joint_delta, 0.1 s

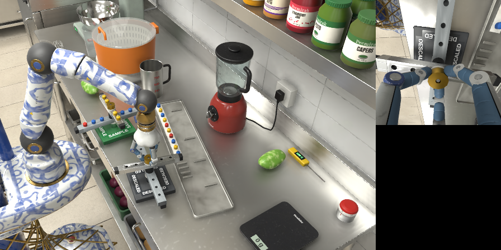R joints 21 11 -17 107 3 63 -7, 382 -235 138, -1 0 -100, 85 -53 0, 26, tips 0 -21 145, 19 8 146, -18 12 146. Torso joints 522. Base. Camera 26 -1113 1107, 38 65 -65, 87 -49 2

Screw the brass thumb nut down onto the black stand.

R485498483502501499649485t500516492i475491487m522484486 B500500500
